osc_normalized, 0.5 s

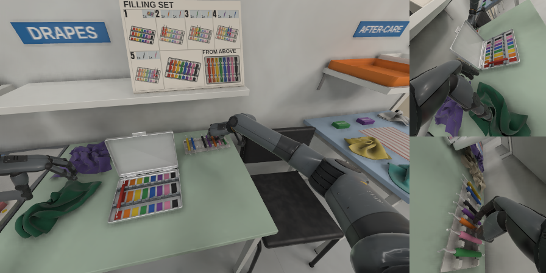R 752 -148 815, 49 5 -87, 20 97 17, 2, tips 17 33 124, 25 60 125, 6 43 74, -13 40 66. L 478 429 911, -1 -1 -100, -58 82 0, 94, tips 17 9 123, 29 -102 125, 6 -102 125, -18 -102 121. Base. Head -8 38. Camera 136 -12 1323, 78 -11 -62, -14 -99 0

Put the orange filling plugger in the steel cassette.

[0.002, 0.003, -0.033, 0.000, 0.000, 0.000, 0.95, 0.000, 0.000, 0.000, 0.000, 0.000, 0.000, 0.000, 0.000, 0.000, 0.000, 0.000, 0.000, 0.000, 0.000, 0.000, 0.000, 0.000, 0.000, -0.96, 0.000, 0.000, 0.000, 0.000, 0.000, 0.000, 0.000, 0.000, 0.000, 0.000, 0.000, 0.000, 0.000, 0.000, 0.000, 0.000, 0.000]
